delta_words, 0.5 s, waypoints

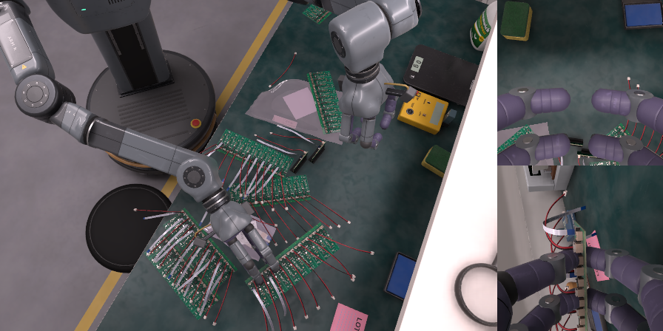R 44 878 110, 57 36 -74, -17 93 32, 0, tips 22 -6 175, 22 9 175, -22 10 174, -22 -6 174. L 275 739 390, 35 92 -21, -52 1 -85, 17, tips 22 18 156, 22 -18 156, -22 -18 156, -22 17 156. Camera 1006, 1 92 39, 100 -1 0

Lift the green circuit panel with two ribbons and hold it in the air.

R left 16 up 11 away 17 tipaway 2 ccw 9 tipright 3t500539472i500445454m500448458r500551457 L left 16 down 21 away 47 ccw 11 tipleft 2 open 1i500500500m500500500r500500500
